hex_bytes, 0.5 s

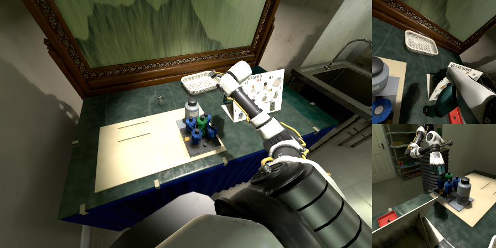R 216 474 609, 0 100 0, 19 0 98, 70, tips 15 4 124, 23 89 126, 6 89 125, -10 40 66, -21 39 59. Base. Head -32 49. Camera 745, 0 76 65, 100 0 0

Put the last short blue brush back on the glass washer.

done
